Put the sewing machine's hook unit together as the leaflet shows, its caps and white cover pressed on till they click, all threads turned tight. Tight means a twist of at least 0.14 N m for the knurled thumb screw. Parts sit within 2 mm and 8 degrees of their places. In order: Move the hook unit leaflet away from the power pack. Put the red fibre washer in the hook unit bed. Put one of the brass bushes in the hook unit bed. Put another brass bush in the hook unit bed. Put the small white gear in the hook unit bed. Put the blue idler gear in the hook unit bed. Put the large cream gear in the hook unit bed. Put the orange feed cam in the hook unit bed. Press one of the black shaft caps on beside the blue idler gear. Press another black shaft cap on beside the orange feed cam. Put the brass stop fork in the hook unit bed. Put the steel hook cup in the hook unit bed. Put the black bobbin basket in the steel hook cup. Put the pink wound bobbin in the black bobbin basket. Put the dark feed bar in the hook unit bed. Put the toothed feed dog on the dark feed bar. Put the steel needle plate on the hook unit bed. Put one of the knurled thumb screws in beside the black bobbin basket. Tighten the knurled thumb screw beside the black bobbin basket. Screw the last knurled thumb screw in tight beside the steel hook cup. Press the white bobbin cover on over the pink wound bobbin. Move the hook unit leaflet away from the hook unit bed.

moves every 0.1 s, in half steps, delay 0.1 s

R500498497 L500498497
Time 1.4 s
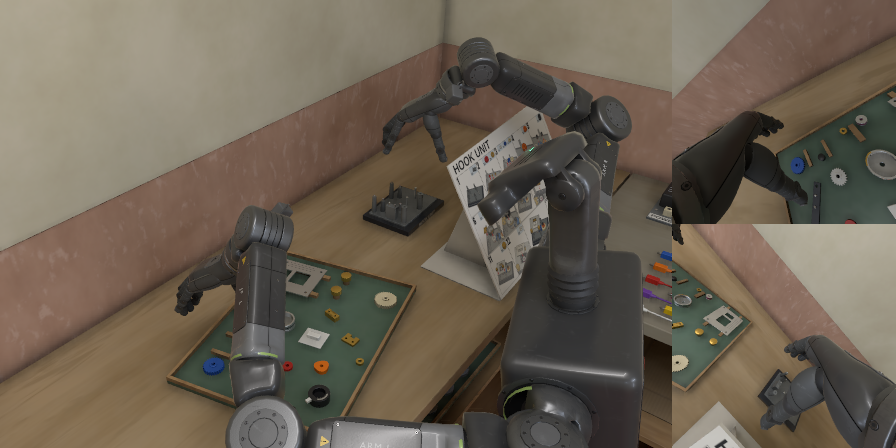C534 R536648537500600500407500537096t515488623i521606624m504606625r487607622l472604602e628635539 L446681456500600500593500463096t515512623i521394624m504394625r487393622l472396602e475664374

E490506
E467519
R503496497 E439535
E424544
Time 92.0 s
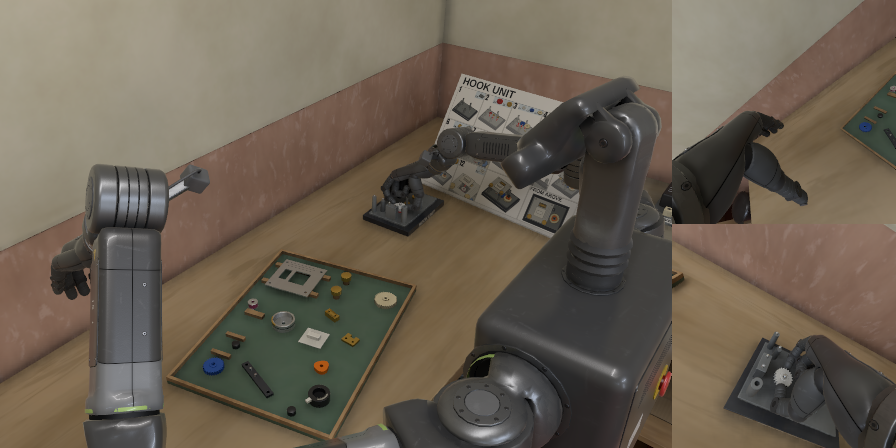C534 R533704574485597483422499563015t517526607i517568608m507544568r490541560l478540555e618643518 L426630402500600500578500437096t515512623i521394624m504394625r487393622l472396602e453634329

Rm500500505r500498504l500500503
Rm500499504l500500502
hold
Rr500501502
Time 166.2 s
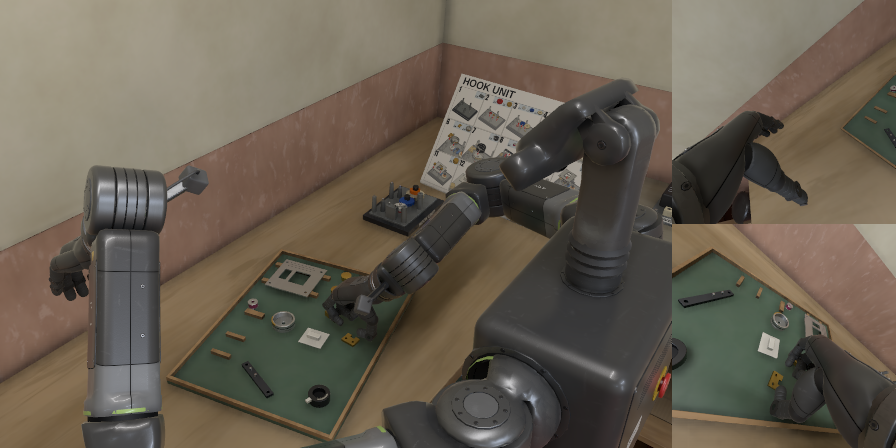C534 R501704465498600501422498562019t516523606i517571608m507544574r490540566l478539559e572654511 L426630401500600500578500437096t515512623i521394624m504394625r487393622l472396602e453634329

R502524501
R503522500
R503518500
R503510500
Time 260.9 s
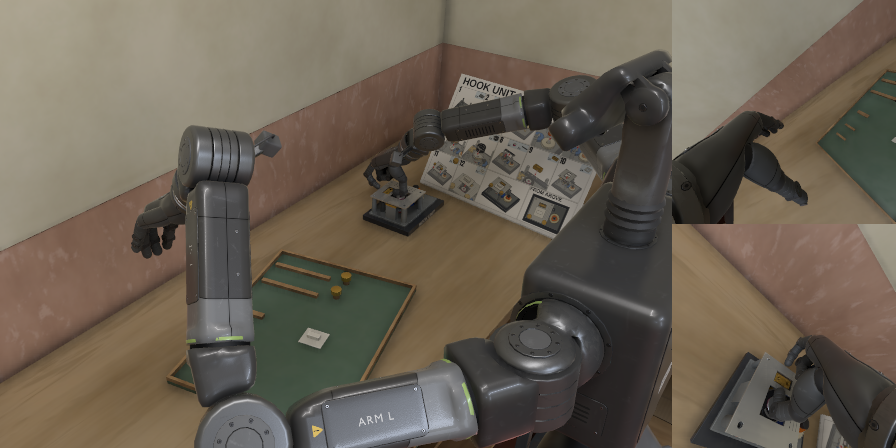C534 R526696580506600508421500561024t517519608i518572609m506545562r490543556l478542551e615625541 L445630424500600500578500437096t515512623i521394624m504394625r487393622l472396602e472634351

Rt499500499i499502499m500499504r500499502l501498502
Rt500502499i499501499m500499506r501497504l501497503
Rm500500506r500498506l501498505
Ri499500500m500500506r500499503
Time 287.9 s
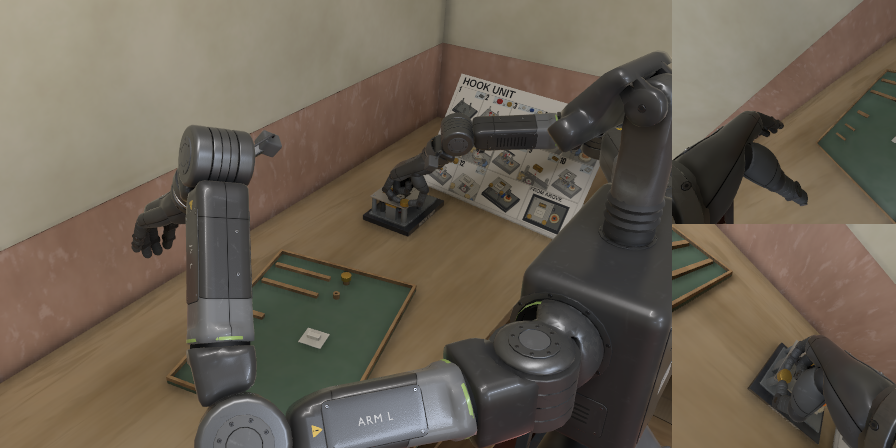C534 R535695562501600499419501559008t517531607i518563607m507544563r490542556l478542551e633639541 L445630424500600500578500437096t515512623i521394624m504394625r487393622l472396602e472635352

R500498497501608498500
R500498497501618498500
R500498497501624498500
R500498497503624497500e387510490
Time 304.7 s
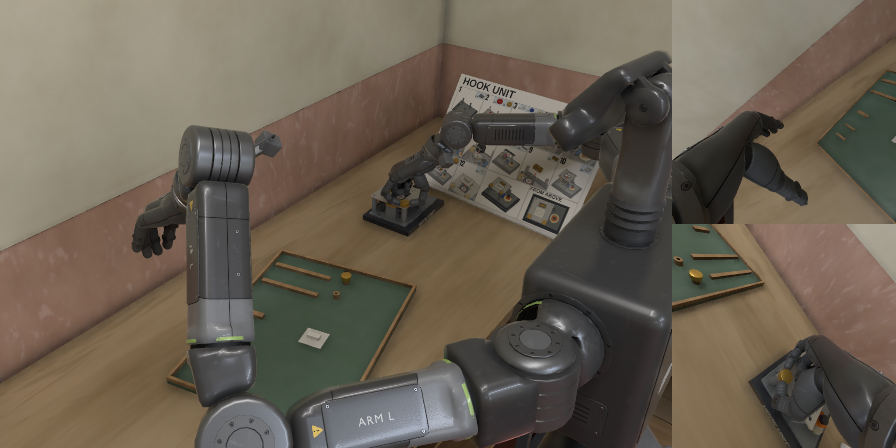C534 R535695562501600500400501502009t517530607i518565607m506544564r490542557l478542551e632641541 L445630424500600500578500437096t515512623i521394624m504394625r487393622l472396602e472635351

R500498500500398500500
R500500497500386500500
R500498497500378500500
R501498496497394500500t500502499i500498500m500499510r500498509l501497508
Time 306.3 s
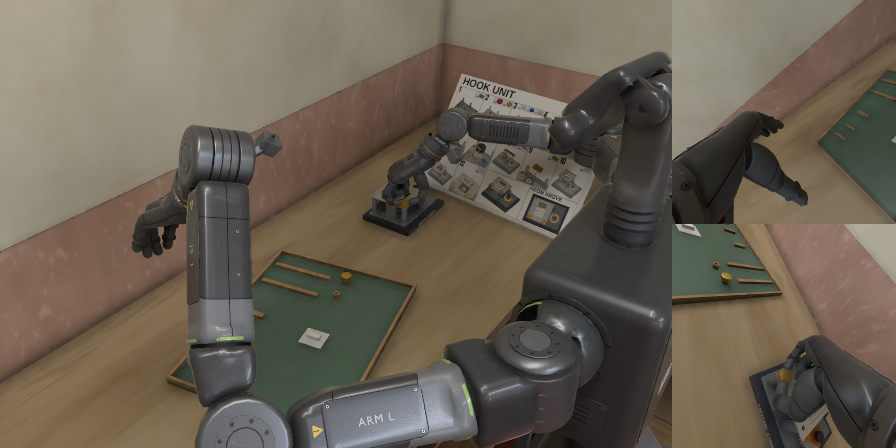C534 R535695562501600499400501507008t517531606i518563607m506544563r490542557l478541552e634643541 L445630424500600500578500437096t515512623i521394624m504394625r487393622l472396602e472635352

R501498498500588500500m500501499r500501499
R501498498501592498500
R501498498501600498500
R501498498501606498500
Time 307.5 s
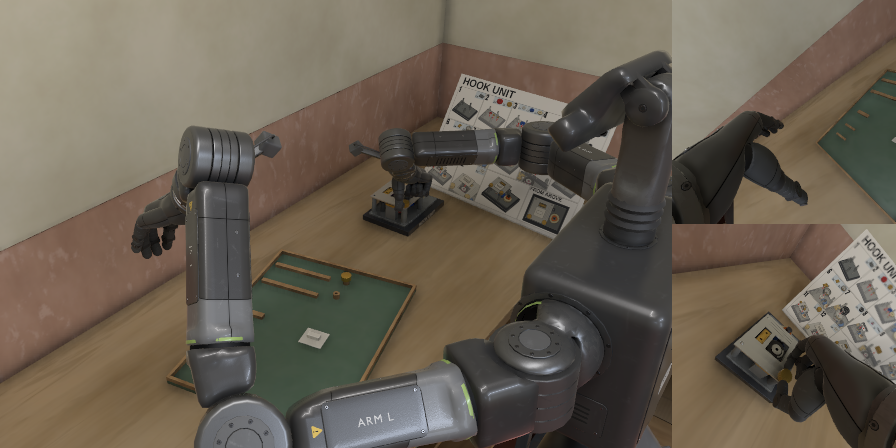C534 R535695562499600499561501580008t517531606i518564607m506545562r490543556l478542551e598644538 L445630424500600500578500437096t515512623i521394624m504394625r487393622l472396602e472635351

R503496497500508497500
hold
hold
Rt502507497
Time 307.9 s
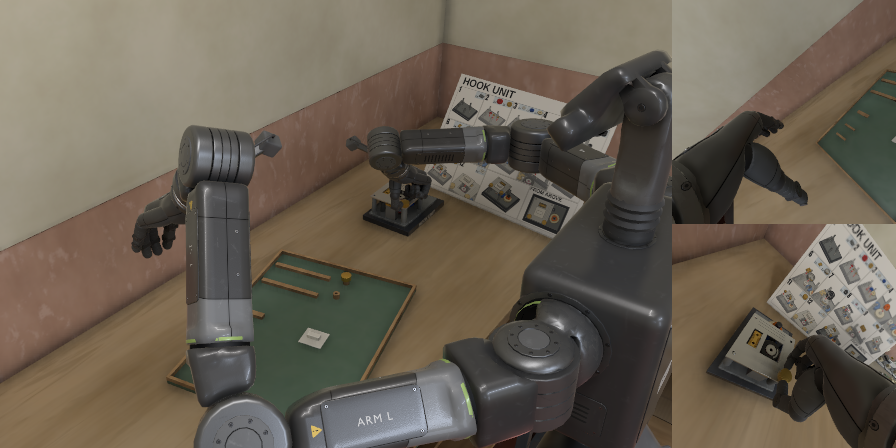C534 R535695562501600500567500575008t517531606i518564607m506545562r490543556l478542551e596644538 L445630424500600500578500437096t515512623i521394624m504394625r487393622l472396602e472635351

R501496498500498500500t501503499i501497499e502488501
R501496498500496500500t500499500i500499500e502484501
R501496498500494500500i500501500e503484503
R503498500500488500500e507482503
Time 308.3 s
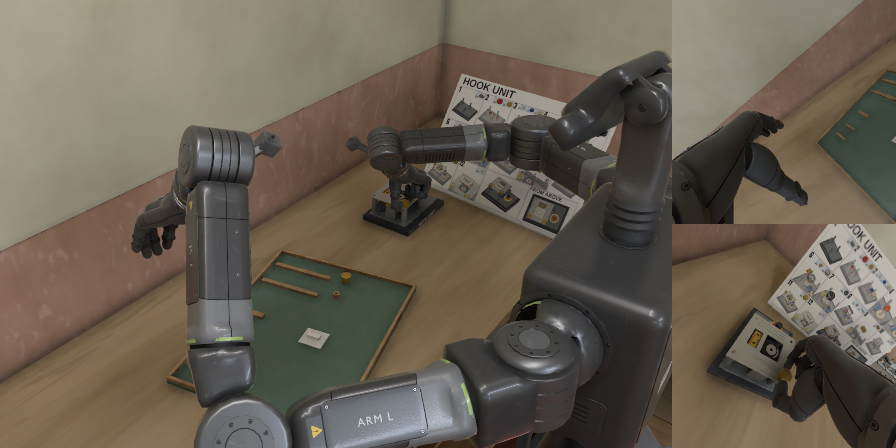C534 R535695562500600500565500576009t517531607i518564608m506545563r490543556l478542551e596643538 L445630424500600500578500437096t515512623i521394624m504394625r487393622l472396602e472635351

R503498500500458500500e530468511
R503498500500426500500
R503498500499406502500
R503498500499402502500i500499500
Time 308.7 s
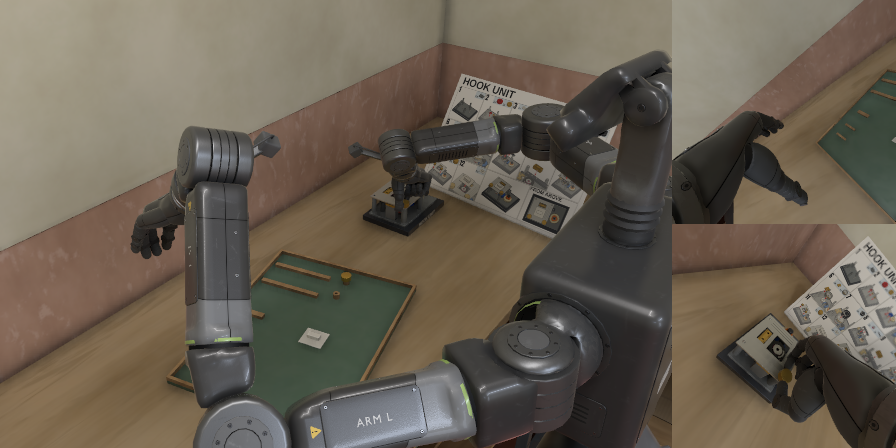C534 R535695562501600500529500596010t517530606i518565607m506545562r490543556l478542551e606637541 L445630424500600500578500437096t515512623i521394624m504394625r487393622l472396602e472635351

R504498501499400502500
R503498500500398500500
R503498500499398502500i500499499
R502496501499406502500t501501500i500499500m500498512r500498510l501497508e574494498
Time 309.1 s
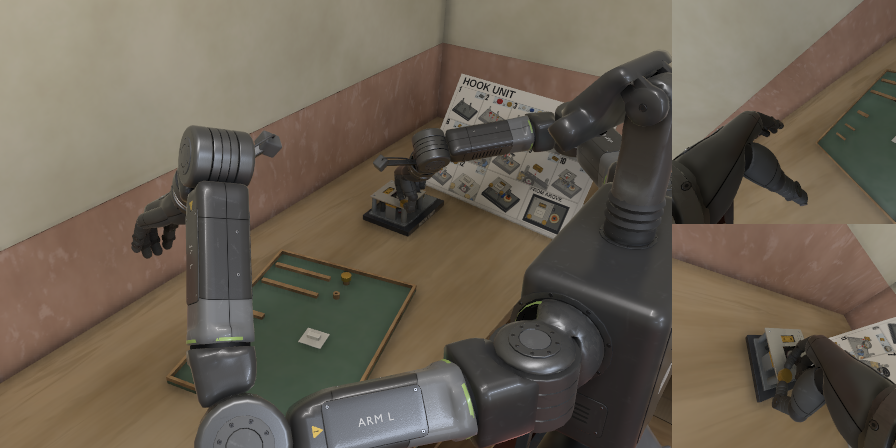C534 R535695562501600499462501592010t517530606i518565607m506545562r490543556l478542551e623637542 L445630424500600500578500437096t515512623i521394624m504394625r487393622l472396602e472635351

R502496501500440503500t501504499i501496499m500498510r500498508l501498507
Rt501507497i501494498m500500504r500499503l500499503
R500498500499500502500t500508496i501493497m500500497r500500497l500500497
R500498500500512500500t500505498i501495498l501500497
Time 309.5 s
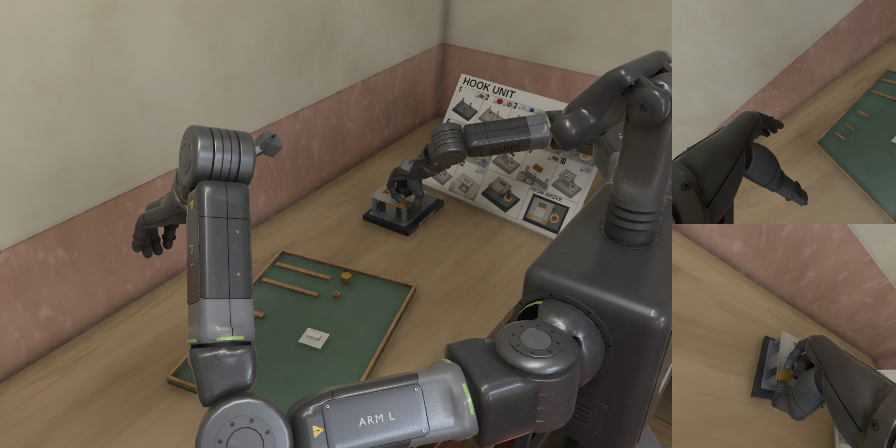C534 R535695562501600500439501580007t518531606i518564607m507543570r490541562l479539556e629636542 L445630424500600500578500437096t515512623i521394624m504394625r487393622l472396602e472635351

R501498498500542500500m500500497r500500497l501501498
R501498498500574500500m500500497r500501497l501501498
R501498498500594500500m500500497l500500498e422502501
R501498498501600498500t501506497m500500497r500501498l500500498
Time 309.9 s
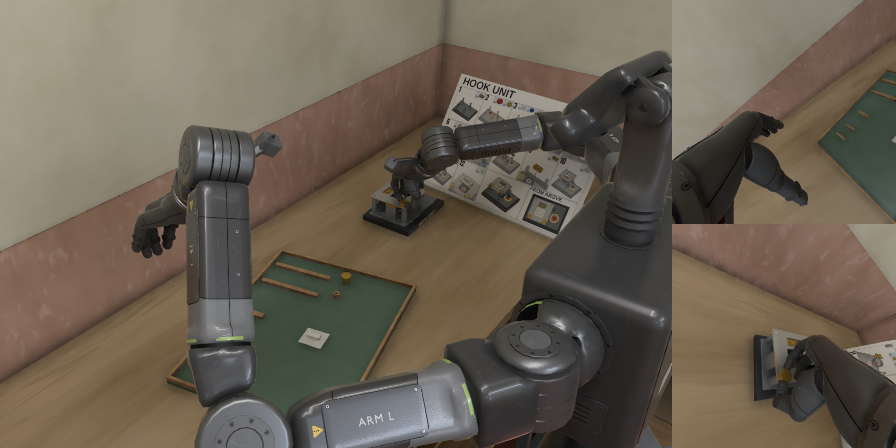C534 R535695562500600499476501597007t516531606i518564607m507543566r490541558l479540553e620637542 L445630424500600500578500437096t515512623i521394624m504394625r487393622l472396602e472635351

R501498498501602498500t502507497i501494497r500501498l500501498
R501498498501604498500t502508497m500501498e403508486
R503498497501602498500r499501499l500501499
R503500497500596497500t502506498i500495498e417494479
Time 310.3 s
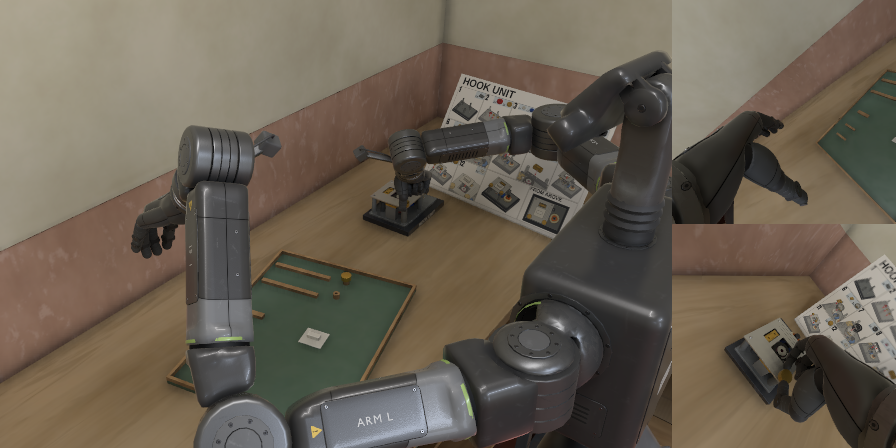C534 R535695562500600500543500590007t515532606i519564607m507544563r490542557l479541551e603639540 L445630424500600500578500437096t515512623i521394624m504394625r487393622l472396602e472635351

R503500497498562499500t501502499i500498499r500501500
R501498498500524500500t500499500i500501500m500499501r501499500l500499500e477482494
R503498500500500500500
R503498500500490500500e504480501
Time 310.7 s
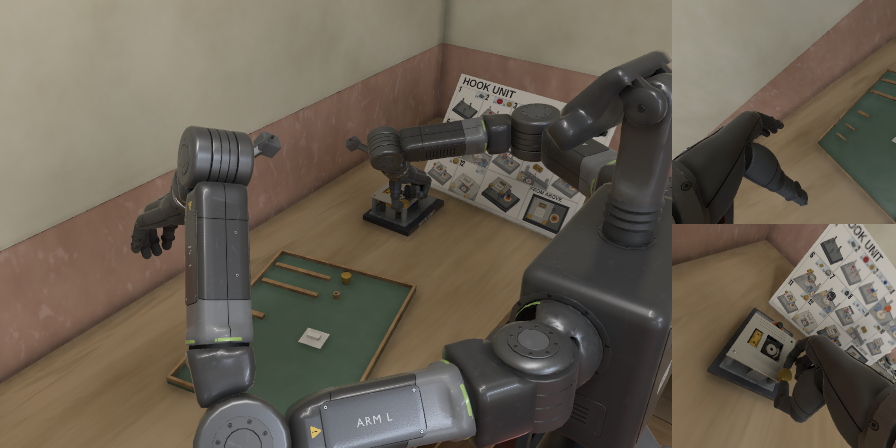C534 R535695562500600500565500576008t515531606i519565607m507543564r491542557l478540551e596636538 L445630424500600500578500437096t515512623i521394624m504394625r487393622l472396602e472635351

R503498500500462500500e525482507
R503498500500428500500
R504498501500408500500t501499500i500499500
R504498501499404502500
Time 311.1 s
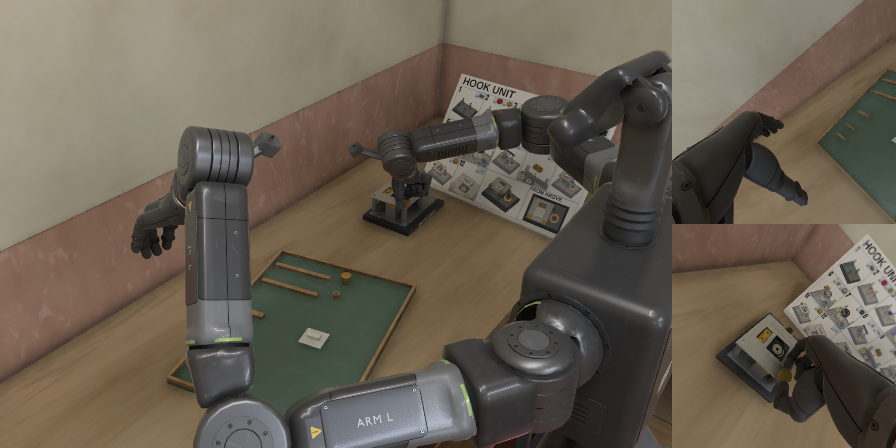C534 R535695562501600500530500595009t515530606i518566608m507543564r491541556l478540551e605633540 L445630424500600500578500437096t515512623i521394624m504394625r487393622l472396602e472635351

R502498501499404502500
R502498501499410502500t502502500i499500500m500500510r499499510l501499509
R501496498502442501500t501504500
Rt501502499i500498499r499500507l500500506
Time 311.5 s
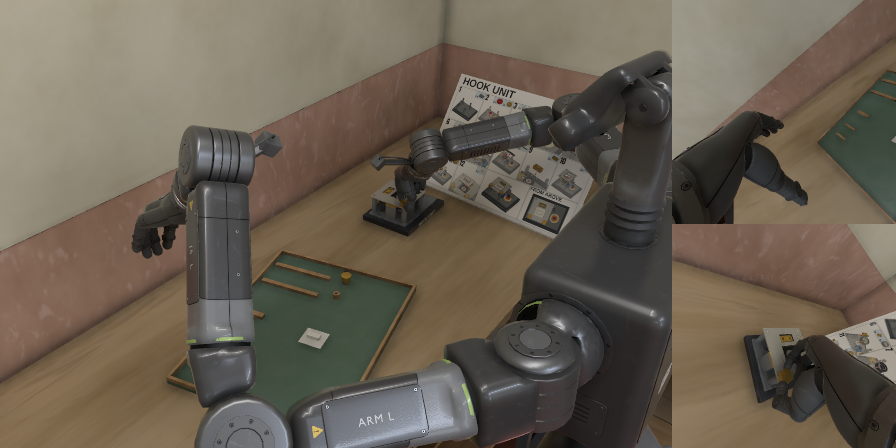C534 R535695562501600500475501597008t518531606i518565608m507543572r490540564l479539558e620634542 L445630424500600500578500437096t515512623i521394624m504394625r487393622l472396602e472635351

R500498500499498502500t501504498i501495498m500501499r500500499l500501499
R502498501499504502500t500506497i501492497m500500497r500500497
Rm500500497r500500497l501500497
Rt500507497m500500497r500500497l501500498
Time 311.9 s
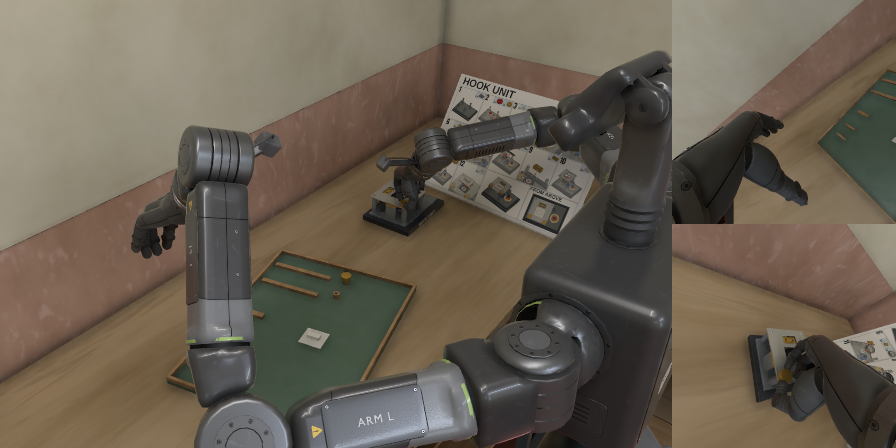C534 R535695562501600500474501597007t518531606i518564607m507543571r490540563l479540557e620634542 L445630424500600500578500437096t515512623i521394624m504394625r487393622l472396602e472635351

R503498500500502500500t501505498i501495498m500500497r500500497l501500498
Rt500503499i500497499m500500497r500500497l500500498
Rm500500497r500500497l500500498
Rr500501498l500501498
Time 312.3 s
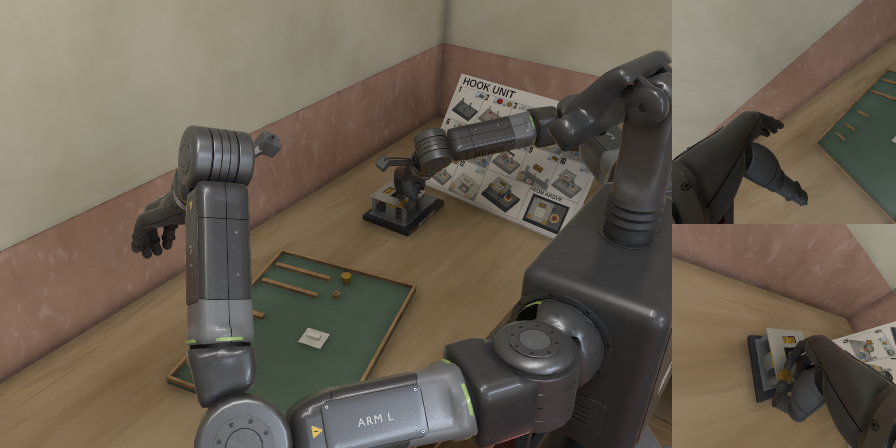C534 R535695562501600500475501597007t518531606i518564608m507543567r490540560l479540554e620634542 L445630424500600500578500437096t515512623i521394624m504394625r487393622l472396602e472635351

Rt500504498i501496498m500501498
Rt500507497i501493497
R501498498500504500500t501510496i502491496m500501499r500501499l500501499
R501498498500526500500m500501498r500501498
R501498498500552500500t501509496l500501498
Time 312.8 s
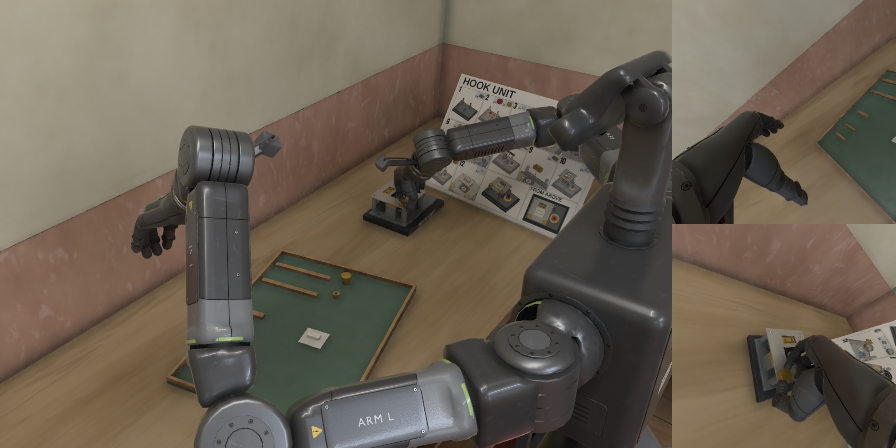C534 R535695562501600499481501598008t517531606i518564608m507545564r490542558l478542552e618634542 L445630424500600500578500437096t515512623i521394624m504394625r487393622l472396602e472635351

R501498498500568500500r500501498e440498495
R501498498500572500500t502511495i501489495
R501498498501574498500t503513494i501488494
R501498498501574498500t504515493i502486493
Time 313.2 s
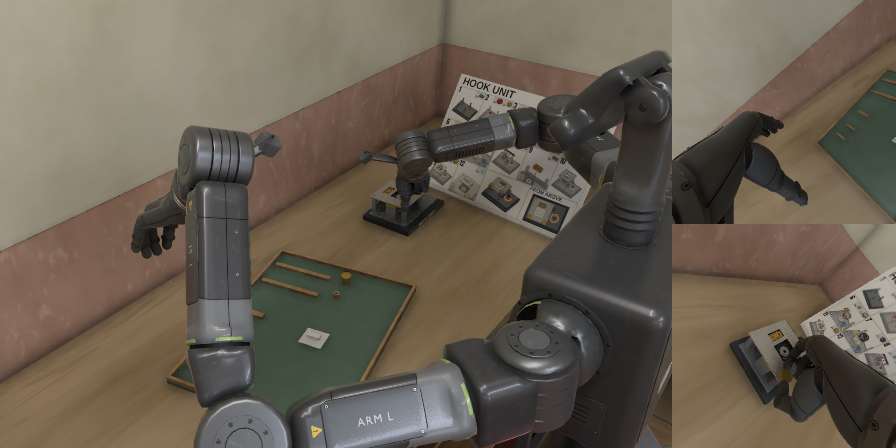C534 R535695562500600499527500596008t515532606i518564608m507545563r490543556l478542551e606634541 L445630424500600500578500437096t515512623i521394624m504394625r487393622l472396602e472635351

R504498498500572500500t505517491i503484491
R504498498500568500500t506519490i503482490e443500485
R503498497500546500500t507520489
R503498497
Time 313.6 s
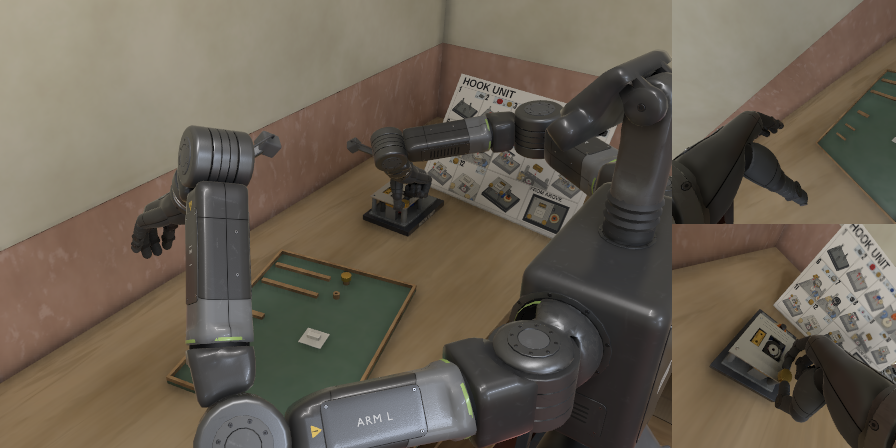C534 R535695562501600500565500576007t514532606i523563608m507545563r490543556l478542551e596635538 L445630424500600500578500437096t515512623i521394624m504394625r487393622l472396602e472635351

hold
hold
Rt507520489i498482489
hold
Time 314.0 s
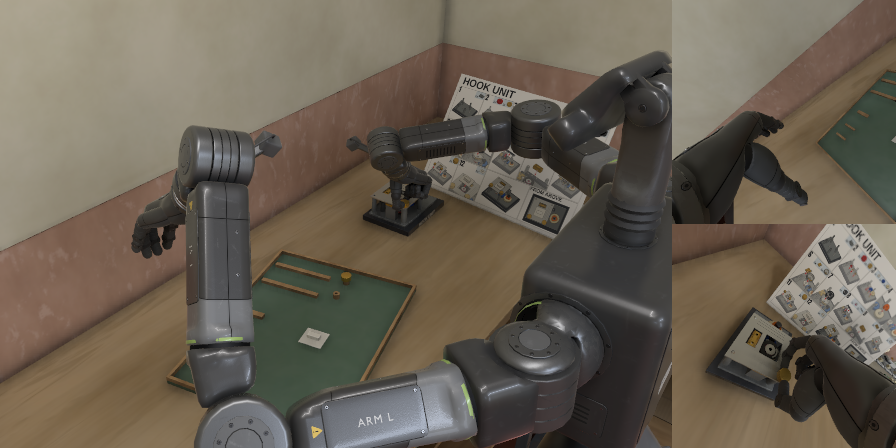C534 R535695561500600500566500575006t515532606i524563608m507545563r490543556l478542551e596635538 L445630424500600500578500437096t515512623i521394624m504394625r487393622l472396602e472635351

Rt505510495i499490495
Rt501500500i505497499
Rt500499500i505500500
Rt499498500i502501500
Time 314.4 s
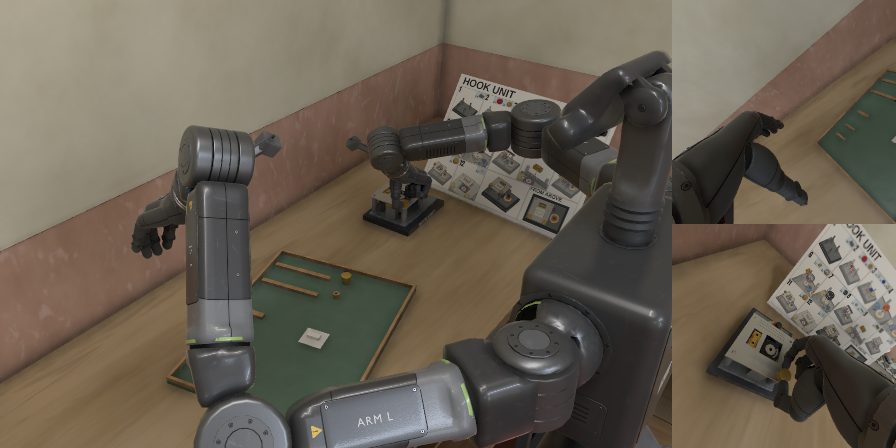C534 R535695561500600500566500575008t515531607i523564608m507545563r490543556l478542551e596635538 L445630424500600500578500437096t515512623i521394624m504394625r487393622l472396602e472635351

Ri501502500
Rt500499500m500500501
Rt500499500i499501500m500499503r500499502l500499501
Rt501499500i497500500m500499505r500499504l500498504
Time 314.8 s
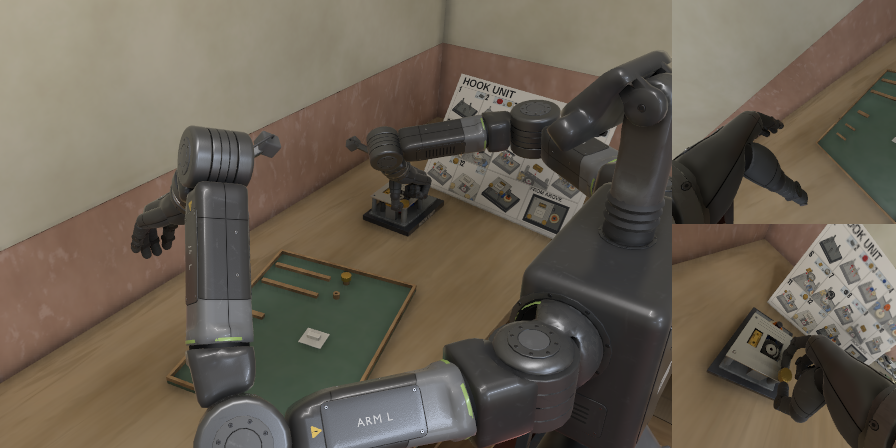C534 R535695561500600500566500575010t515530607i523566608m507545564r490542556l478542551e596635538 L445630424500600500578500437096t515512623i521394624m504394625r487393622l472396602e472635351

Rt502499500i497500500m500499507l501497504
Ri497500500r500499506l501499505
Rm500500504
Rr500499503l500500502
